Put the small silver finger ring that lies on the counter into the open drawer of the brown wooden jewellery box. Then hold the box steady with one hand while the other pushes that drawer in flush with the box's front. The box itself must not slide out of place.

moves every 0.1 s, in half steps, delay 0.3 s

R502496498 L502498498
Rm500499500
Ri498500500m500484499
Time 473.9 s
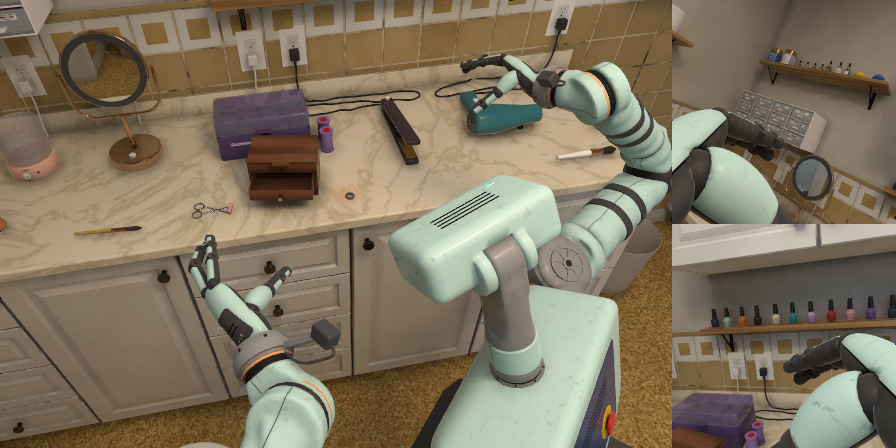C545 R551609446416552514497469595081t513490603i518589604m503590605e639648433 L466611351510513599591539486081t513510603i518411604m503411605e458648244

Ri496500500m500463488
Ri496500500m501453468
Ri497500500m502465463
Rm501485474
hold
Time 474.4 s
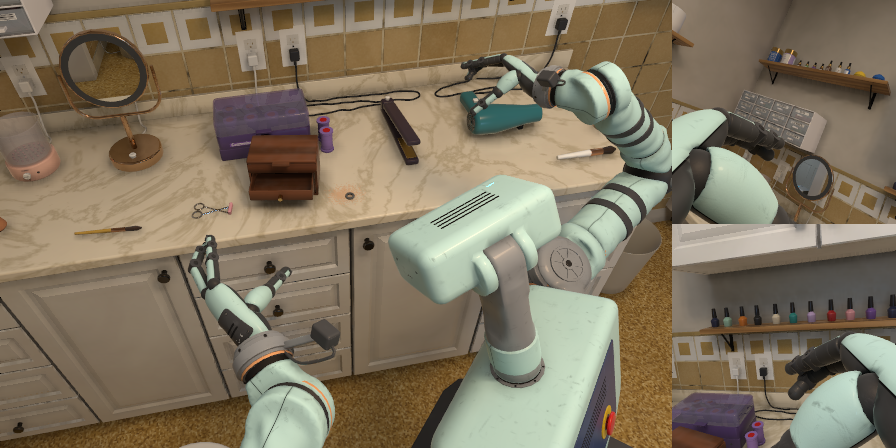C545 R551609446416552514497469595073t513490603i515589604m503561599e639648433 L466611351510513599591539486081t513510603i518411604m503411605e458648244

Rm500499495
Rm500500496
R494506503501498496500t500506501i500495501
R482518512502494491500t500509500i500490498
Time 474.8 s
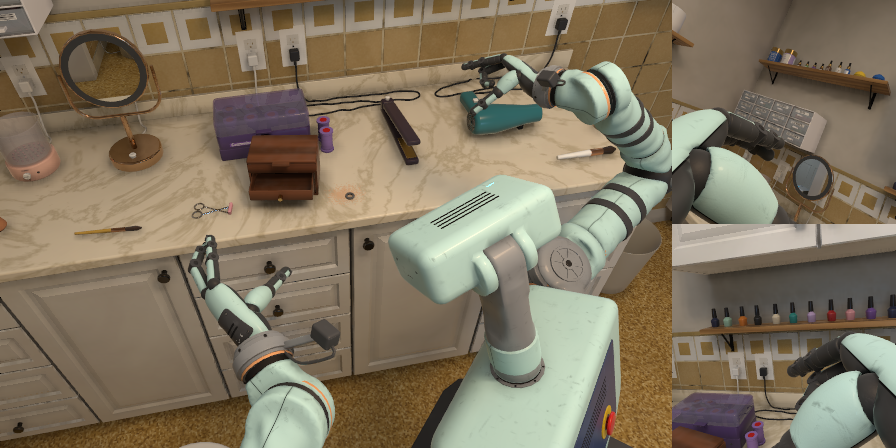C545 R551609446416552514497469595061t513490603i513589604m505537566e639648433 L466611351510513599591539486081t513510603i518411604m503411605e458648244

R468534523503488485500t500512495i500488493
R453548531506484477500t500513488i500487486
R444558537507482472500t500511487i500489489
R442562538506482470500t500511491i500491494
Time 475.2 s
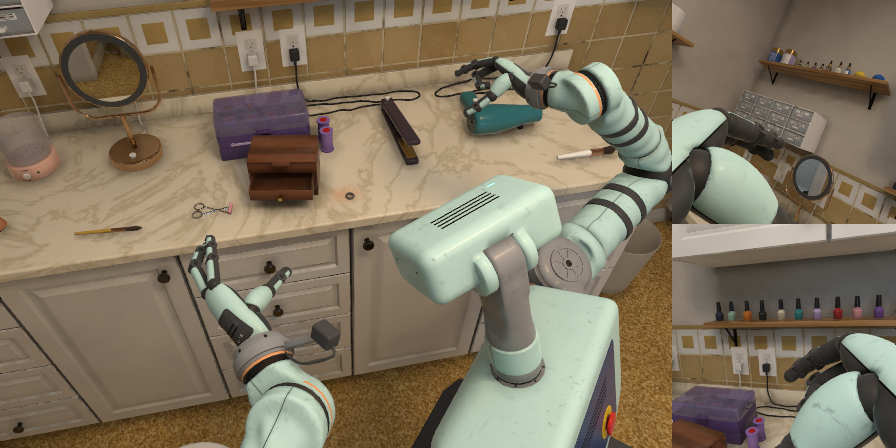C545 R548612448418556512492468594049t513497604i513580604m505537563e638648433 L466611351510513599591539486081t513510603i518411604m503411605e458648244

R442566538506480470500t500503499i500498500m500500499
R442568538506480470500t501513497i502487496m500500497e465484529
R444570535506480470500t500504499i500496499m501500500e456486535
R444570535506480470500t501511496i502490497m500500499
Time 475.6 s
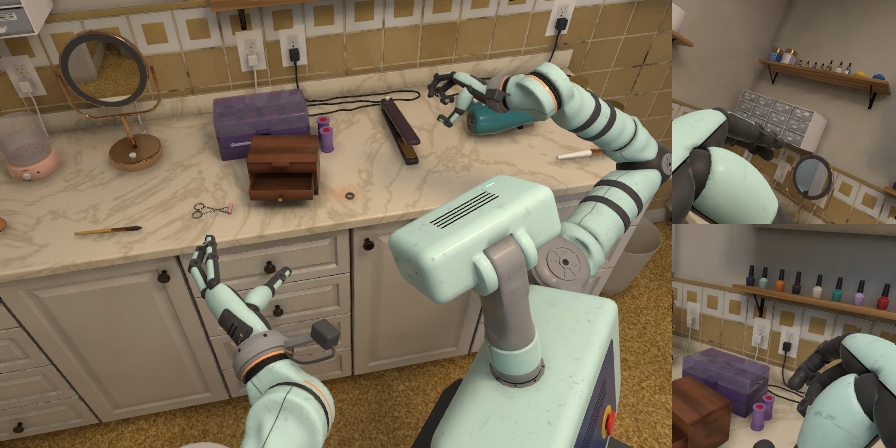C545 R535627456431572504472468590027t513512591i513566592m505537563e636645436 L466611351510513599591539486081t513510603i518411604m503411605e458648244

R445572533508480470500t500496500i499506502m500500501
R449574530508480470500m500500501
R453578530506482470500
R453582530506482468500
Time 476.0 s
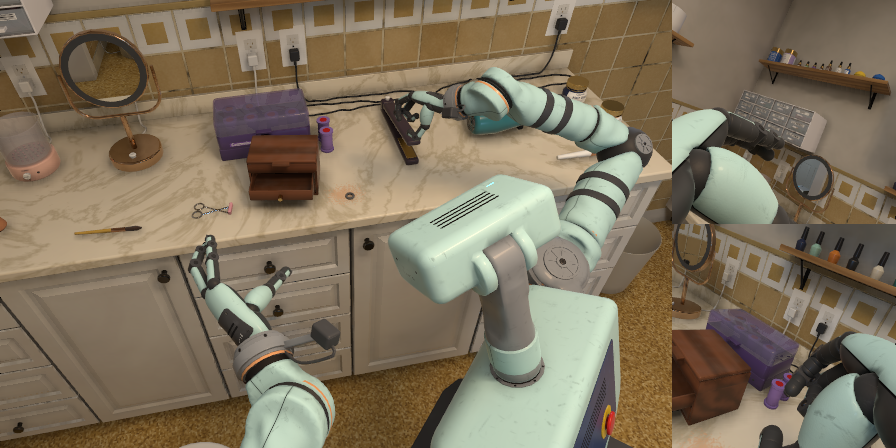C545 R523644464449586498451473583014t514521589i515557590m505537561e627642442 L466611351510513599591539486081t513510603i518411604m503411605e458648244

R456582525508480470500
R459584522508480470500
R465586519506480470500
R470584516507482472500
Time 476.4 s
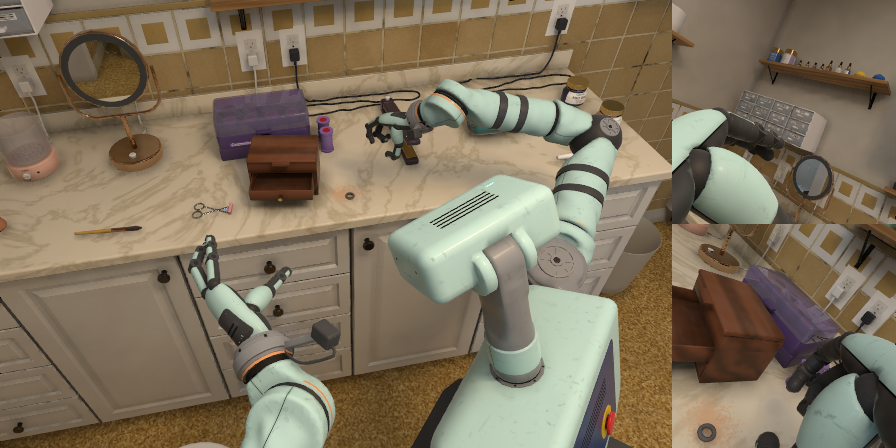C545 R513662471472596496434483573023t514515590i513564592m505537562e616640449 L466611351510513599591539486081t513510603i518411604m503411605e458648244

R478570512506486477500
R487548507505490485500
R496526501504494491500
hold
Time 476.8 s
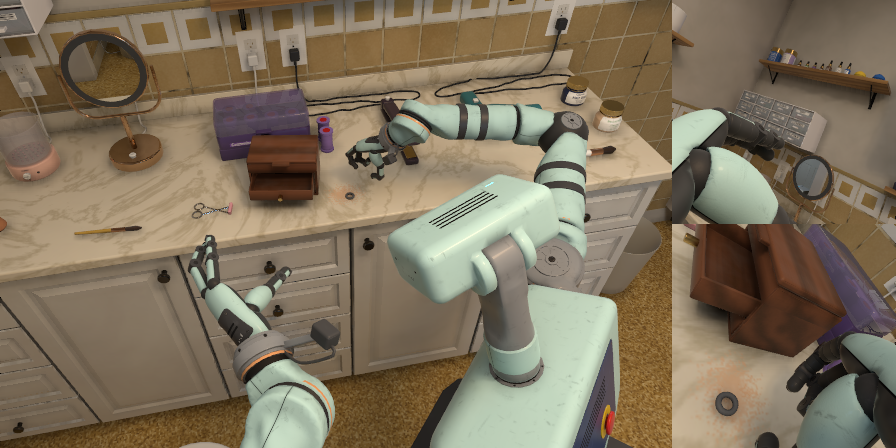C545 R506682476494600498421496562024t514514590i513564592m505537562e603641455 L466611351510513599591539486081t513510603i518411604m503411605e458648244

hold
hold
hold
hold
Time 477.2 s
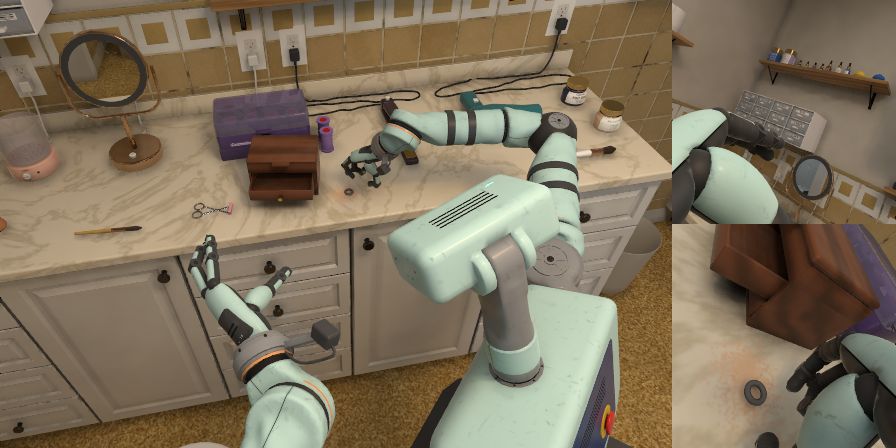C545 R505687476500600500419500559024t514514590i513564592m505537562e599643457 L466611351510513599591539486081t513510603i518411604m503411605e458648244

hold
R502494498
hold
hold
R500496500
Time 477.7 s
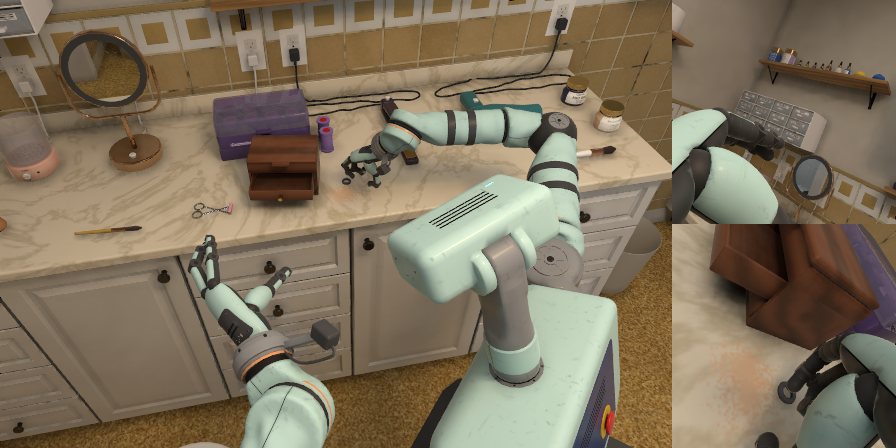C545 R505687476500600500419500559024t514514590i513564592m505537562e599643457 L466611351510513599591539486081t513510603i518411604m503411605e458648244

R494502509500504500500
R486508521500508500500e474498505
R475518539500514500500
R467524551500520500500
R471530548500518500500
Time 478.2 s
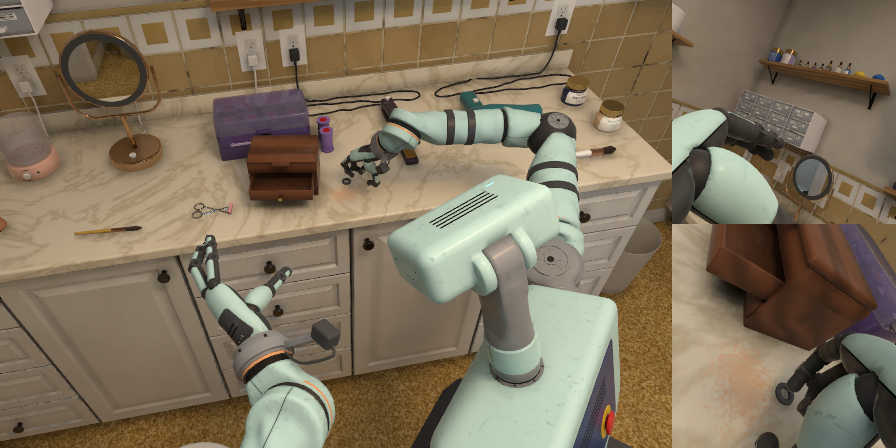C545 R504687477500600500420500560024t514514590i513564592m505537562e598643457 L466611351510513599591539486081t513510603i518411604m503411605e458648244

R477528537502514502500
R487526519502508502500
R497520505
R502516500
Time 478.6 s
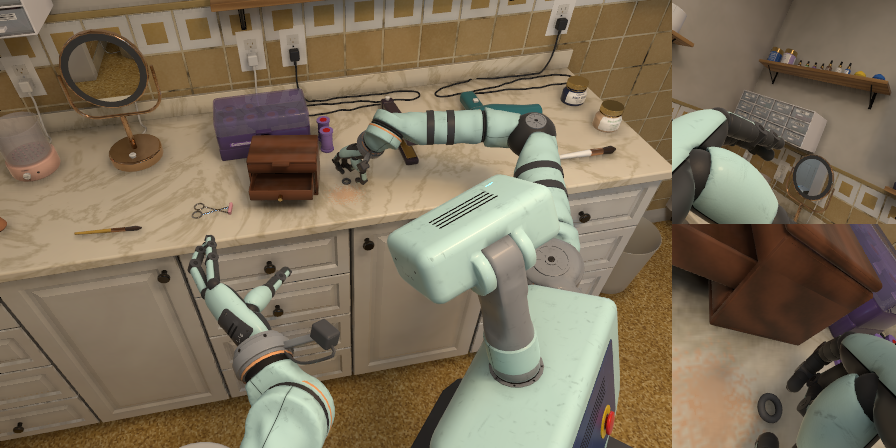C545 R498693487500600499428501569024t514514590i513565592m505537562e589644459 L466611351510513599591539486081t513510603i518411604m503411605e458648244

R502514498
R502508498
hold
Ri500499501
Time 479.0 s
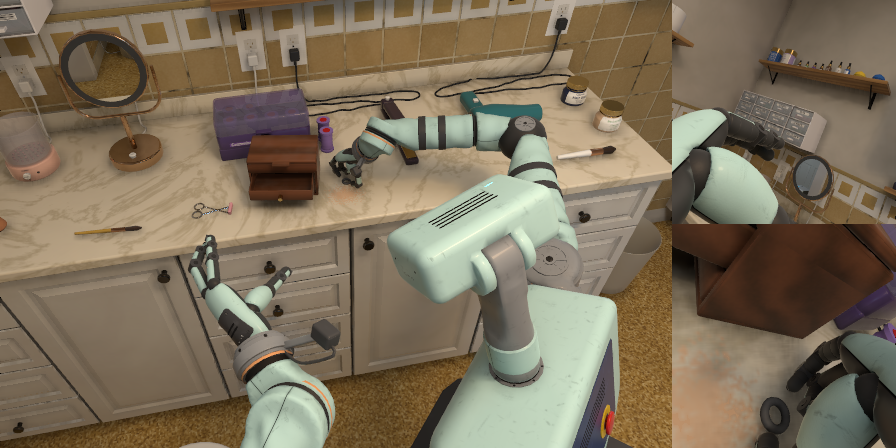C545 R496698490500600500430500571024t514514590i513564591m505537562e586646460 L466611351510513599591539486081t513510603i518411604m503411605e458648244

hold
Rt500502501i500498501
R504504497t500504501i500496501
R506502497
Ri501495500 L502496500
R504502499i501495501
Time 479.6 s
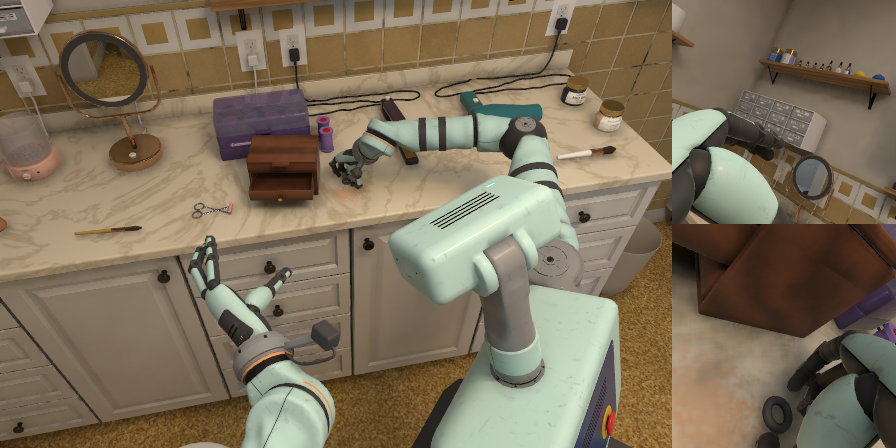C545 R496698490499600501430499572023t513514590i513564591m505537562e586646460 L466611351510513599591539486081t513510603i518411604m503411605e458648244

Rt501502500
Rt500497500i500496501
Ri500495500
hold
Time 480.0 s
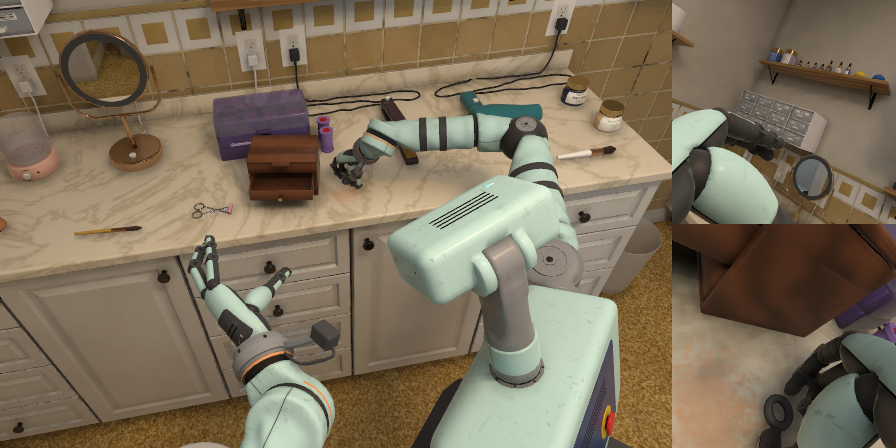C545 R496698490500600500430499571018t513518590i514559591m505537562e586646460 L466611351510513599591539486081t513510603i518411604m503411605e458648244

Ri501496500
Ri501496501
Ri500496501
Ri500496501
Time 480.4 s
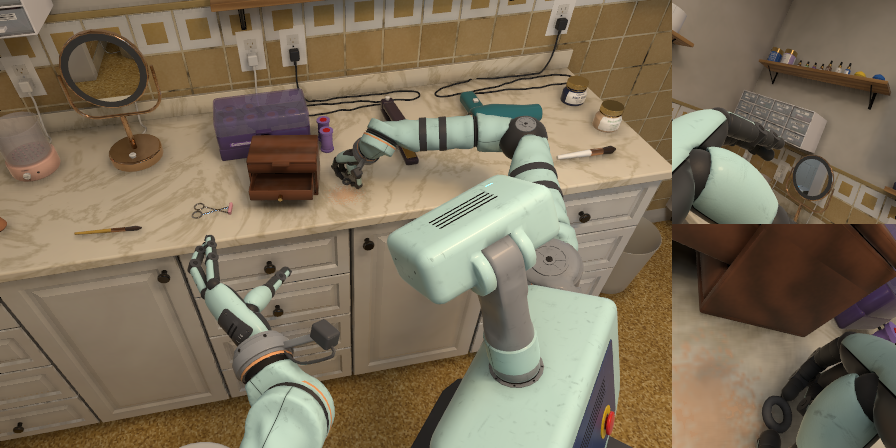C545 R496698490500600500430500571017t514516590i515554591m505537562e586646460 L466611351510513599591539486081t513510603i518411604m503411605e458648244

Ri500496501
Rt500501500i500500501
Rt500503500i500499499m500500498
R502498500m500500497
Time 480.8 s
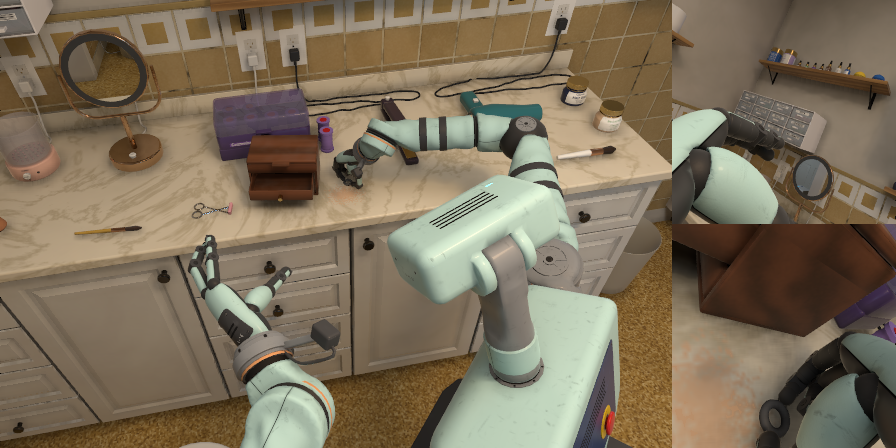C545 R496698490500600500430499571015t514515590i515550591m505537562e586646460 L466611351510513599591539486081t513510603i518411604m503411605e458648244

R502496500t500504500i500497499
R502488498m500500497
R501480496
R503474485504498499500m500500497
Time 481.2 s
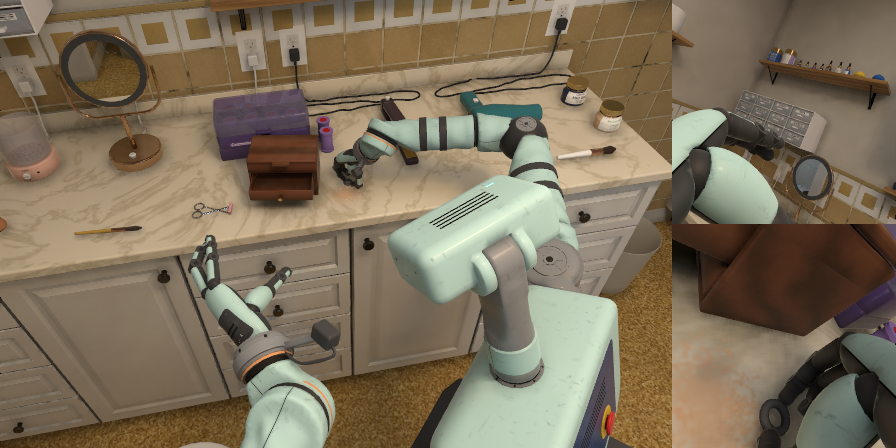C545 R496698490500600500430500571014t514517590i515550591m505537560e586646460 L466611351510513599591539486081t513510603i518411604m503411605e458648244

R504466469511492496500
R502450449517486495500
R502436435523482492500t500503498i501494498m500500499
R496430427524480489500
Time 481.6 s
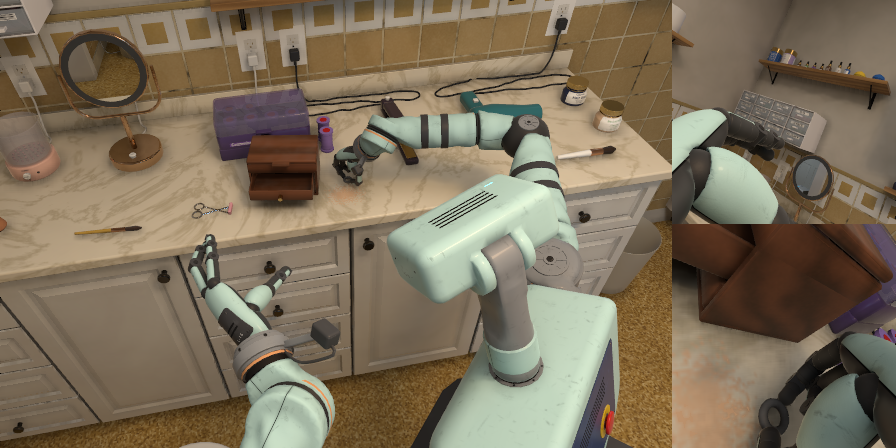C545 R497694488501600503429499570012t514518591i515550592m505537557e587645459 L466611351510513599591539486081t513510603i518411604m503411605e458648244

R484432426526480489500i501495498
R454444442527480491500
R425460460527478491500
R408478479526478489500e404482488
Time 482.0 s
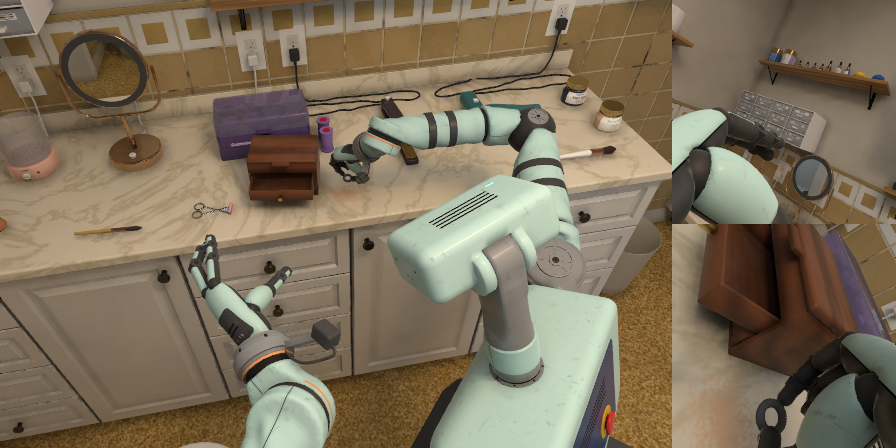C545 R496681474505598521420492559012t514519591i515550592m505537556e588640458 L466611351510513599591539486081t513510603i518411604m503411605e458648244

R401490493527478491500e404476478
R402494497527478493500e406470467
R406498498525480493500e407474461
R423504505521482494500e426484465
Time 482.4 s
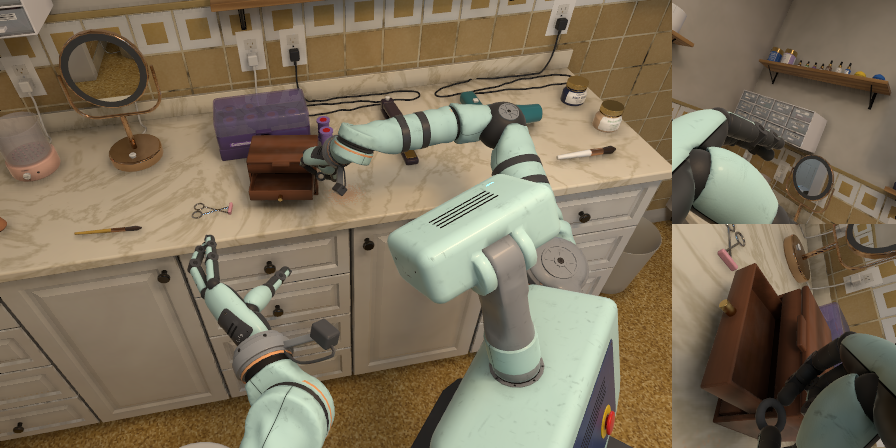C545 R478673468508591541410488543012t514519591i515550592m505537556e572636456 L466611351510513599591539486081t513510603i518411604m503411605e458648244

R449518510513482495500e453494477
R475530517506482497500e476506492
R494536522502484498500e495516505
R503534518500490498500
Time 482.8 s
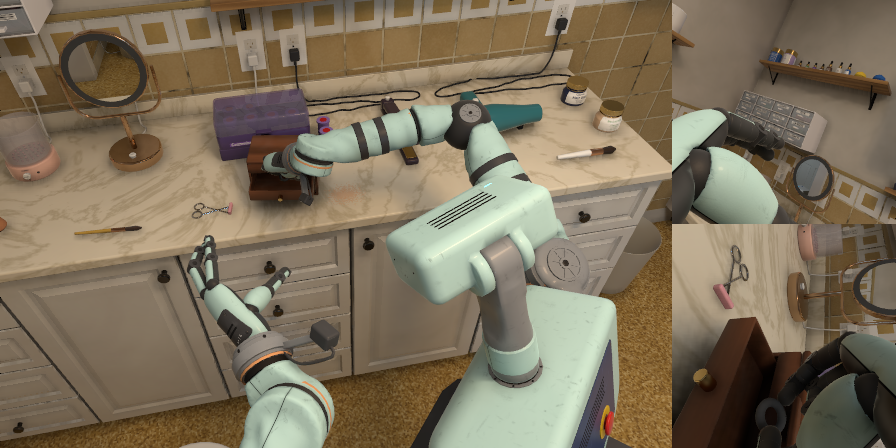C545 R459675469506582557404488527012t514519591i515550592m505537556e554630448 L466611351510513599591539486081t513510603i518411604m503411605e458648244

R505526513498496498500
R502518510498498500500
R503516506
R503508504
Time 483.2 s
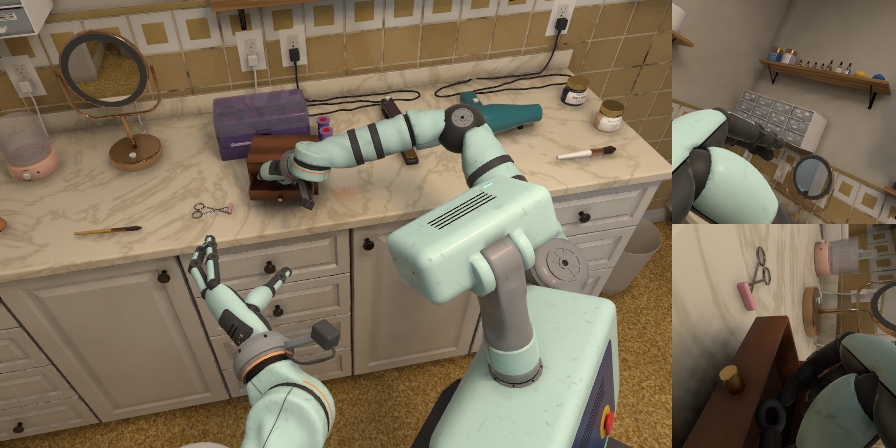C545 R457682473503581558402491518012t514519591i515550592m505537556e551631448 L466611351510513599591539486081t513510603i518411604m503411605e458648244

hold
hold
hold
Rt500501499
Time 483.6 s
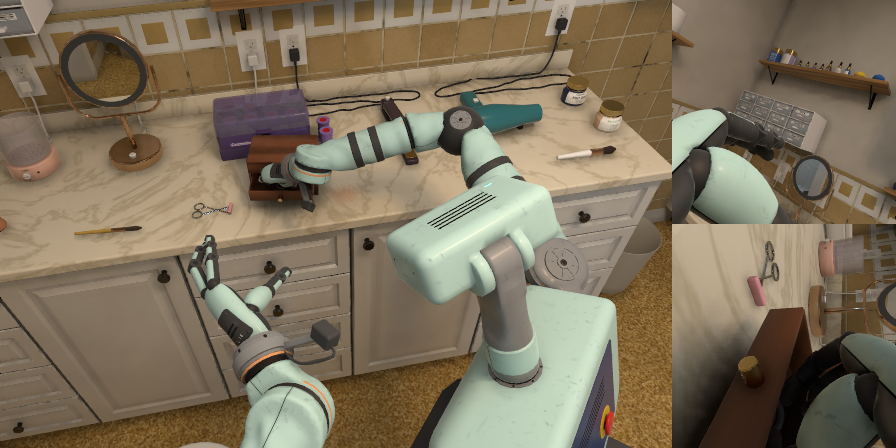C545 R457685474503582558402491518012t514519591i515550592m505537556e551633449 L466611351510513599591539486081t513510603i518411604m503411605e458648244

Ri500497499
R504500499t501500500i500500501
Rt500499500i500501500
R502498500t500498500i500502499
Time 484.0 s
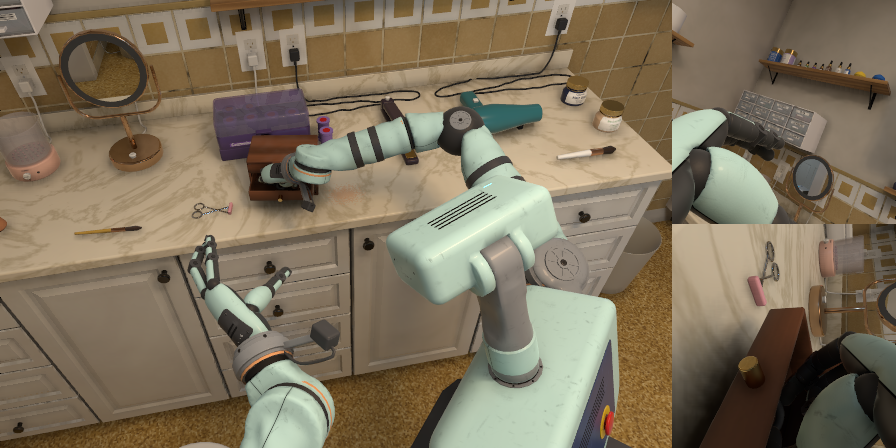C545 R457685474503582558402491518012t514519591i515550592m505537556e551633449 L466611351510513599591539486081t513510603i518411604m503411605e458648244

Rt500497500i500502499
Rt500497500i500503500
Rt500496500i499509500m500500503
Rt500499500m500500504
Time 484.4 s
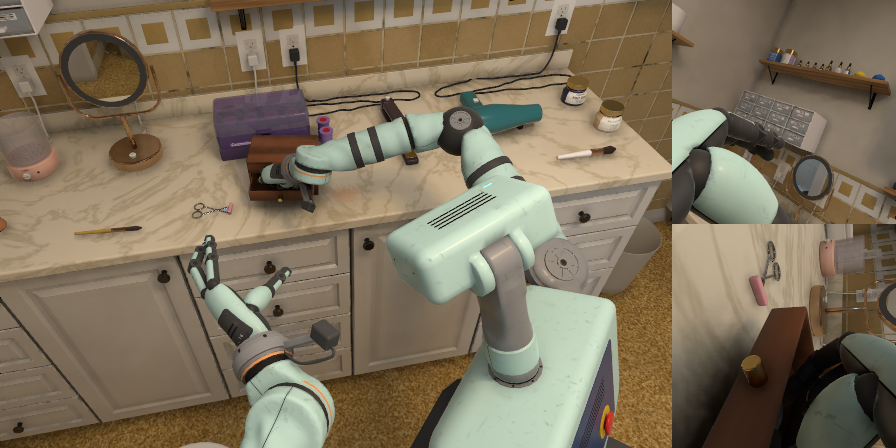C545 R457686474503582558402491518014t514517591i515552592m505537556e551634449 L466611351510513599591539486081t513510603i518411604m503411605e458648244

Rt500501500i499506499m500500505
Rt500503500
R502494500m500500502
R503484493t500502500m500500502
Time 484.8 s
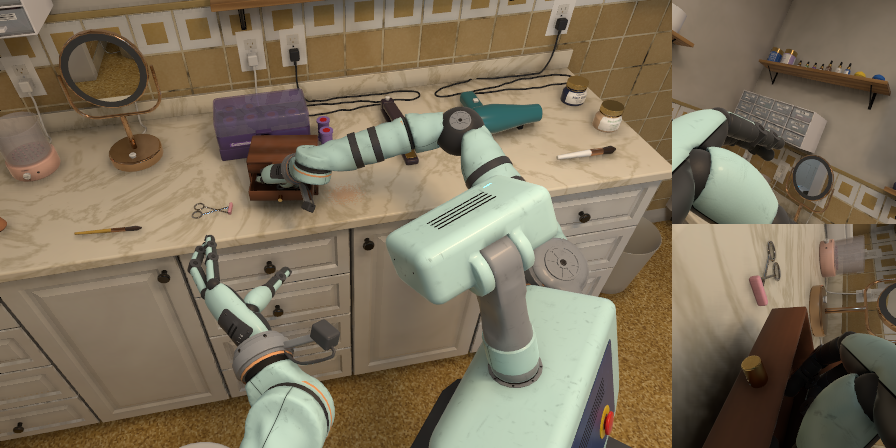C545 R457686474503582558402491518022t513514591i514560592m505537559e551634449 L466611351510513599591539486081t513510603i518411604m503411605e458648244

R504468487
R506446478501506504500
R509434472500510508500
R525434481494506513500
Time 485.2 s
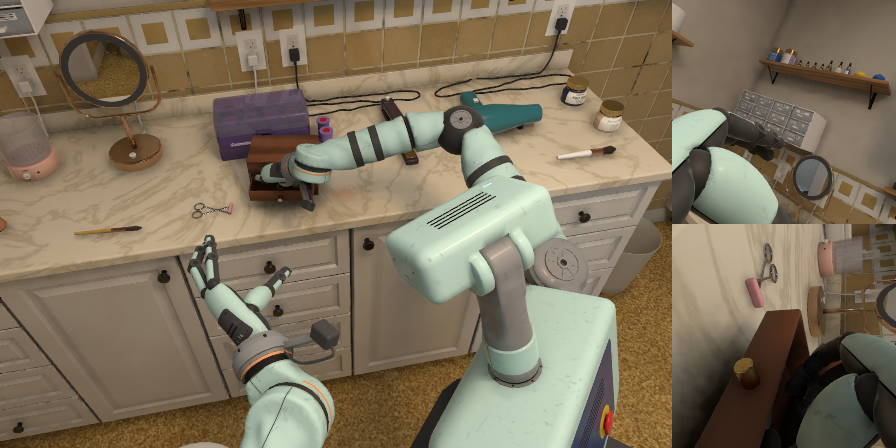C545 R457683473503582558402491517019t513517591i514561591m505536562e552633449 L466611351510513599591539486081t513510603i518411604m503411605e458648244

R544442496491502518500
R556454507488500523500
R558464513487498525500
R547472513488498521500
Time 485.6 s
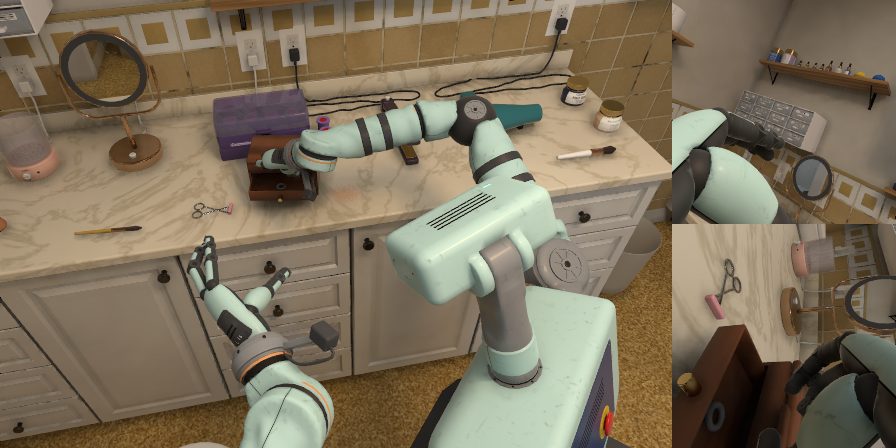C545 R461670469498583556404483522019t513517591i514561591m505537563e556627448 L466611350510513599591539486081t513510603i518411604m503411605e458648244

R532480510492498514500
R517490505497498507500
hold
hold
